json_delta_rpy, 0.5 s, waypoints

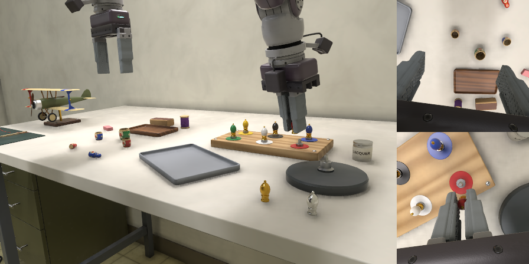R 646 -141 67, 21 -4 -98, -19 -98 -1, 12. L 484 234 189, 0 0 -100, 0 100 0, 94. Camera 103 -427 188, 68 70 -21, 71 -71 -4

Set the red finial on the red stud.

{"right": {"position": {"x": 17.4, "y": -2.2, "z": -13.0}, "rotation": {"roll": 0.0, "pitch": -0.1, "yaw": 0.0}, "grip": 0.00}, "left": {"position": {"x": 0.3, "y": 0.5, "z": -0.4}, "rotation": {"roll": 0.1, "pitch": 0.1, "yaw": 0.0}}}
